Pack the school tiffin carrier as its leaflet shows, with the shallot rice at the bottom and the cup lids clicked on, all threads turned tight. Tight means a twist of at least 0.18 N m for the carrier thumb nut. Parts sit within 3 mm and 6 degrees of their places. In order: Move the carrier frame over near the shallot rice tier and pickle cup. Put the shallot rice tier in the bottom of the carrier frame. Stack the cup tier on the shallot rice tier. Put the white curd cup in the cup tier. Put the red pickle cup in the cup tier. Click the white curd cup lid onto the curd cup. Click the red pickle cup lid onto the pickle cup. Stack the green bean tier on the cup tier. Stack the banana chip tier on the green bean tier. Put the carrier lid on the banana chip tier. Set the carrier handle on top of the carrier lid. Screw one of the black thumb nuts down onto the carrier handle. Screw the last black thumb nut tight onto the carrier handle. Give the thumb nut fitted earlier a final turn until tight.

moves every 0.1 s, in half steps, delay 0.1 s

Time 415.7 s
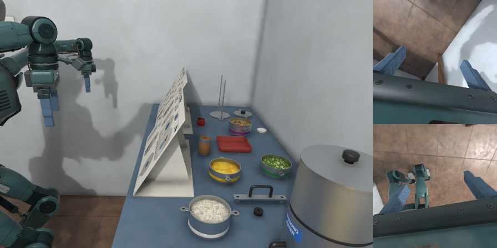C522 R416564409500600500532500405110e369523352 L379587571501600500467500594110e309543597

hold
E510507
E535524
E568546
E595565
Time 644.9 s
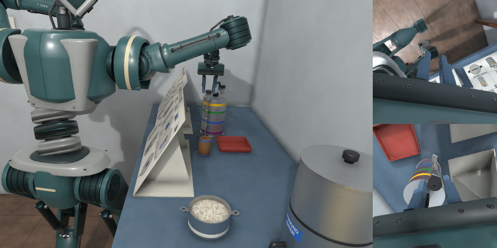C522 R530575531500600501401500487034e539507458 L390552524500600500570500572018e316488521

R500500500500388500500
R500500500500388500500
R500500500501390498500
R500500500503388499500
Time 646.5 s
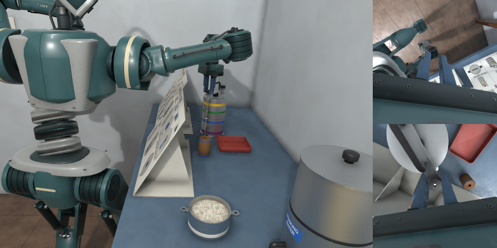C522 R531575531500600500548500413025e541515457 L390552524500600500570500572018e316488521

R500500500500612500504
R500500500499612502500
R500502500499612502500e497490501
R499502502497612501500
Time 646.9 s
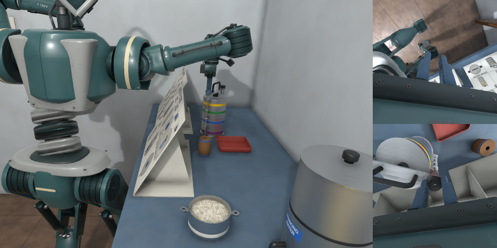C522 R531575531500600500467500406025e541512457 L390552524500600500570500572018e316488521

R499502502497610501500
R500502500500612500500e496490501
R500502500500612500500
R500502500500612500500
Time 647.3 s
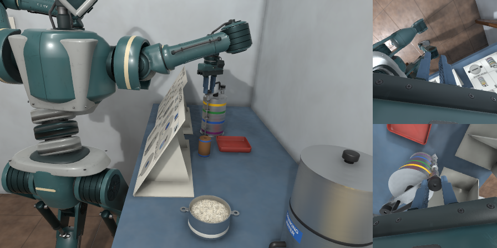C522 R530575531500600500408500460025e540509457 L390552524500600500570500572018e316489521

R502502501499612502500
R501502503497612501500
R501502503497612501500e492478506
R502502501500612500500
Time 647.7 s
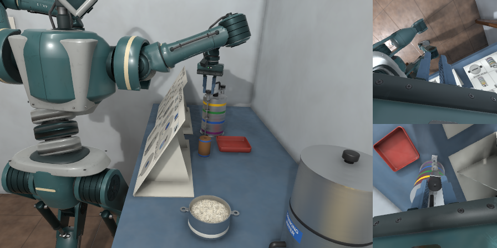C522 R530575531500600500409500542025e538504458 L390552524500600500570500572018e316488521

R502502501500612500500
R502502501500612500500
R502502501498612499500
R502502501497612501500
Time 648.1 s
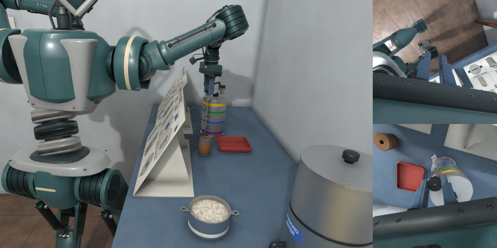C522 R530575531500600501461500592025e535500459 L390552524500600500570500572018e316488521

R502502501499612502500
R502502501498612499500e481470512
R502504501498612499500
R502504501497612501500
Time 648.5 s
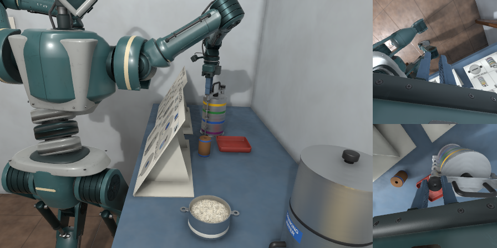C522 R530575531500600501551500586025e530491462 L390552524500600500570500572018e316488521

R500504500497612501500
R500504500498612499500
R500504500498604499500
R500504500499564502500
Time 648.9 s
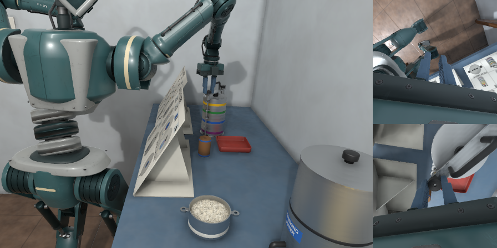C522 R530575531500600500595500530025e525484465 L390552524500600500570500572018e316488521

R500504500499524502500
hold
hold
R500504500500450500510
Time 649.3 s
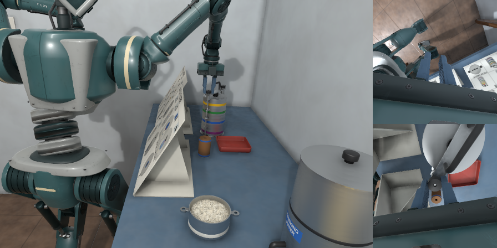C522 R530575531500600500599500511025e522482467 L390552524500600500570500572018e316488521

R500504500500400500509
R500502500500382500500
R500500500500382500500
R500500500500382500500
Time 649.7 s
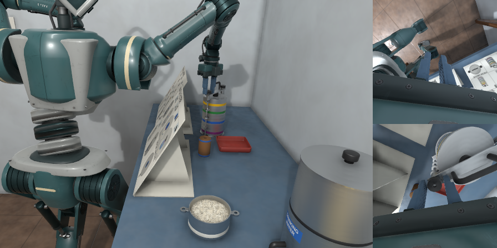C522 R531575531500600500570500572034e527487464 L390552524500600500570500572018e316488521

R500500500503382499500
R500498500503382499500
R500498500500382500500
R500500500500382500500
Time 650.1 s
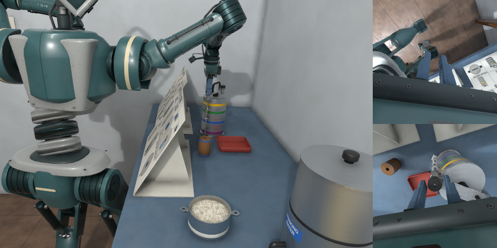C522 R530575531500600500489500599034e533495460 L390552524500600500570500572018e316488521

R500502500502382501500
R500500500503384499500
R500500500501384498500
R500500500501382498500
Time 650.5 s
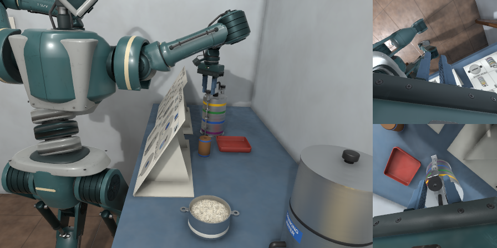C522 R530575531500600501417500555034e537503458 L390552524500600500570500572018e316488521

R500500500500382500500
R500500500500382500500
R500500500500382500500
R500500500502382501500
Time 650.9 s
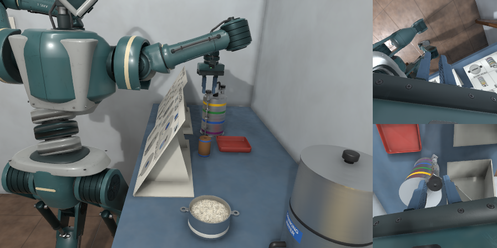C522 R530575531500600500405500470034e539508458 L390552524500600500570500572018e316488521

R500500500502382501500
R500500500501382498500
R500500500501382498500
R500500500500382500500
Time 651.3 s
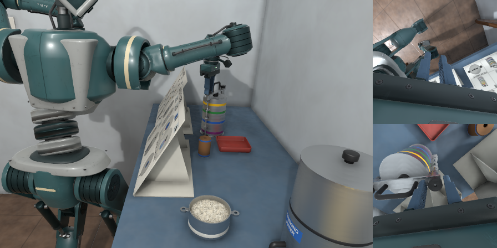C522 R531575531500600500462500407034e540512457 L390552524500600500570500572018e316488521

R500500500500382500500
R500500500500384500500
R500500500502384501500
R500502500502382501500
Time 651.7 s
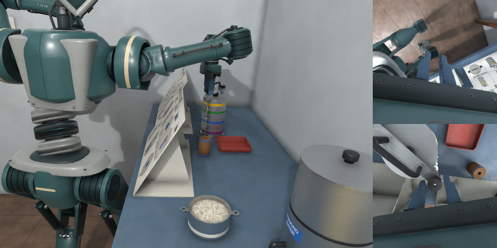C522 R530575531500600500547500412034e541514457 L390552524500600500570500572018e316488521

R500500500501388498466
R500500500501430498500
R500500500500476500500
hold
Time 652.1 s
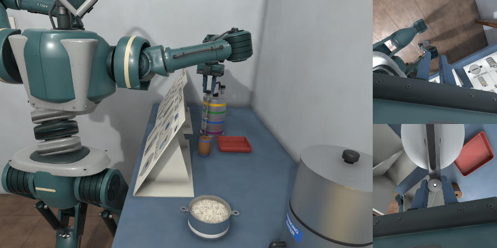C522 R530575531500600500591500458026e542516457 L390552524500600500570500572018e316488521

R500500500500508500500
R500500500500544500500e500500500
R500500500500582500500
R500500500499602502500
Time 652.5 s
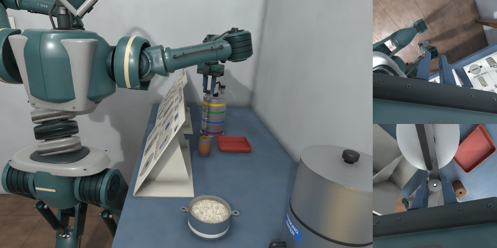C522 R530575531500600500579500439025e542516457 L390552524500600500570500572018e316488521

R500500500497604501500e499496502
R500500500497604501500
R500500500500604500500
R500502500500606500500
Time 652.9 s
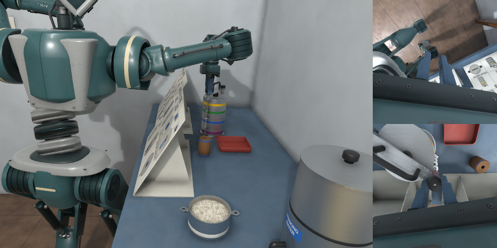C522 R530575531500600500514500401025e541515457 L390552524500600500570500572018e316488521

R500502500499604502500
R500502500499604502500
R500502500497606501500
R500502500497604501500
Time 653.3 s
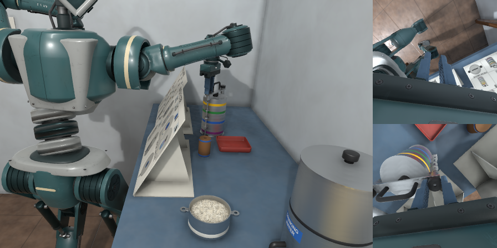C522 R530575531500600501440500420025e541512457 L390552524500600500570500572018e316488521

R500502500499606502500
R500502500499604502500e495488502
R499502502499604502500
R501502503499604502500
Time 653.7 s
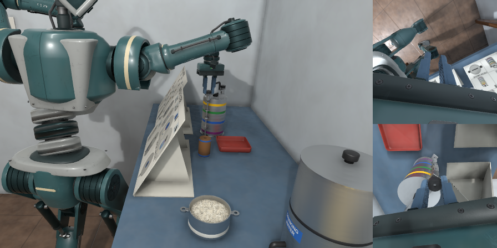C522 R530575531500600500400500495025e539508457 L390552524500600500570500572018e316488521

R502502501499604502500
R502502501499604502500e492482504
R501502503499606502500
R501502503499606502500
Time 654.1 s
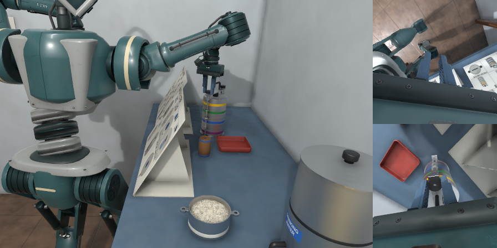C522 R530575531500600500425500567025e537503458 L390552524500600500570500572018e316488521

R502502501499602502500
R502502501499578502500
R502502501500550500500e496492505
R502502501498538499500
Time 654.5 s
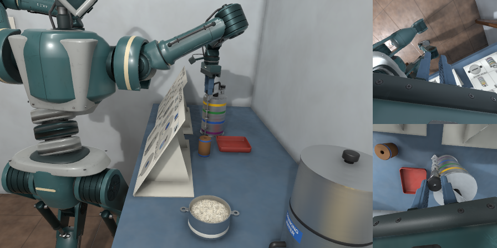C522 R530575531500600501474499597025e535499459 L390552524500600500570500572018e316488521

R502502501498536499500
R500500500500500500500
hold
hold
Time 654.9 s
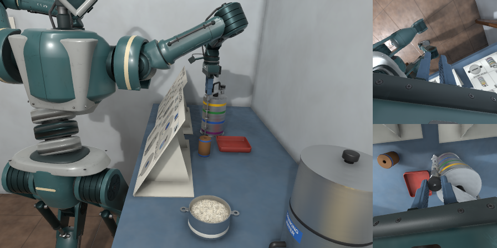C522 R530575531500600500482500598025e535498459 L390552524500600500570500572018e316488521

hold
hold
R500500500500504500500
R500500500500528500500
R500500500500554500500
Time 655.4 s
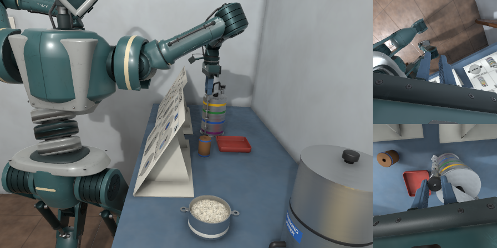C522 R530575531500600500484500599025e534497459 L390552524500600500570500572018e316488521

R500500500500568500500
R500500500499572502500
R500500500499570502500
R500502500499566502500
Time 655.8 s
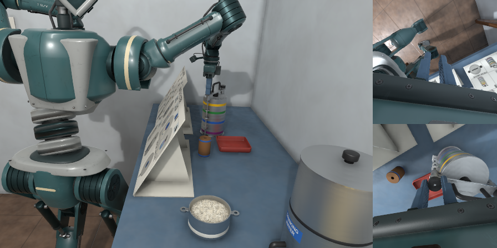C522 R530575531500600501527499596025e532494460 L390552524500600500570500572018e316488521

R500502500497552501500
R500502500497534501500
R500502500500526500500
R500502500500524500500
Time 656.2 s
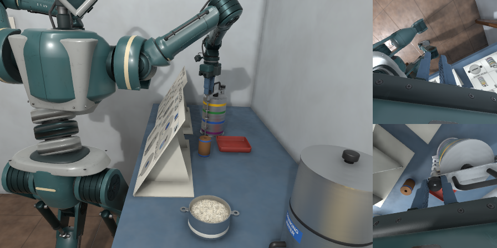C522 R530575531500600501560500580025e530490462 L390552524500600500570500572018e316488521

R500502500500524500500
R500502500500524500500e499498502
R500502500500526500500
R500502500499524502500
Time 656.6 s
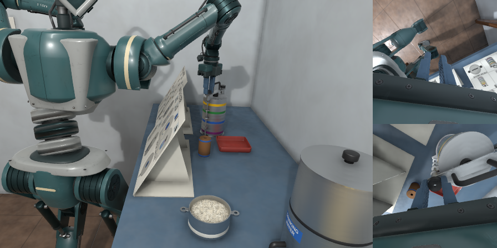C522 R530575531500600501575499567025e529489463 L390552524500600500570500572018e316488521

R500502500499524502500
R500502500500524500500
R500502500500524500500
R500502500499524502500
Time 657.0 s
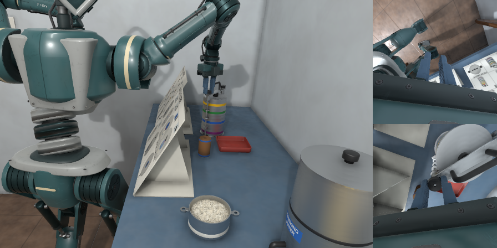C522 R530575531500600501584499555025e528487463 L390552524500600500570500572018e316488521

R500502500499516502500
hold
hold
R500502500500502500510
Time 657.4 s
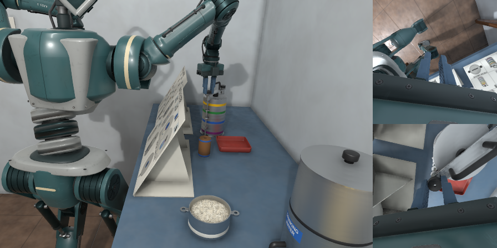C522 R530575531500600501589500545025e527486464 L390552524500600500570500572018e316488521

hold
hold
hold
R500486500
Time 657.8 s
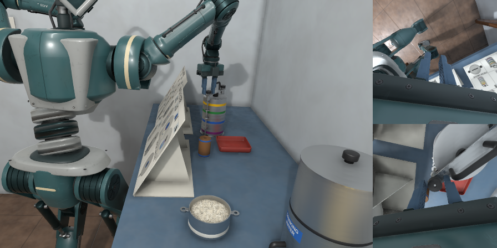C522 R530575531500600501589500545035e527486464 L390552524500600500570500572018e316488521

R500466500
R500442500
R499422502
R504426508500482500500
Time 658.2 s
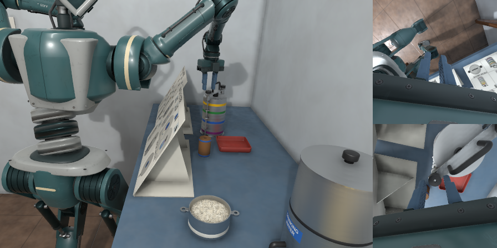C522 R530566531500600501589500545035e524483460 L390552524500600500570500572018e316488521

R512452519500450500500
R519478526500422500500
R519494524498406499500
R515498522500400500500
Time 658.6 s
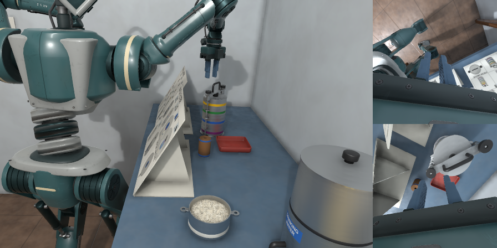C522 R533557535499600501564500577035e527487462 L390552524500600500570500572018e316488521

R514498522502400501500
R514498520503398499500
R513498517501398498500
R513500517500398500500
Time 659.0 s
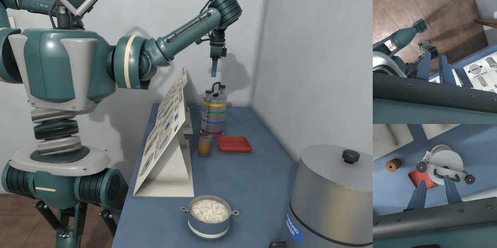C522 R536557539499600500503500600035e530492465 L390552524500600500570500572018e316488521

R511500517500400500500
R511500517503400499500
R511500517503400499500
R513500517502398501500
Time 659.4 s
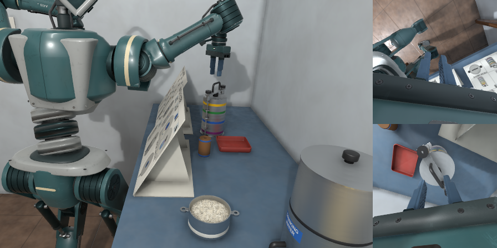C522 R539557543500600499434500575035e532496468 L390552524500600500570500572018e316488521

R511500517500400500500
R511500517500398500500e505518515
R512500515502398501500
R512502515502400501503
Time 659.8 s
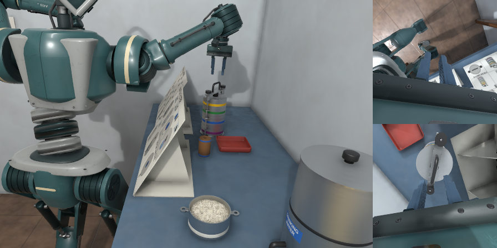C522 R542556546500600499400500499035e534500473 L390552524500600500570500572018e316488521

R511502517503400499500
R510502518503398499500
R511504517500400500500
R511506517500398500503
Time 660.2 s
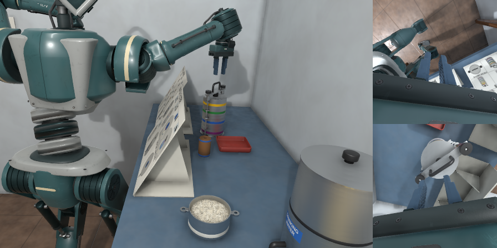C522 R544557550500600499428500431038e534502477 L390552524500600500570500572018e316488521

R511506517502400501500
R513508517502398501500
R513508517503398499500e500514517
R512508519503400499500e502518520
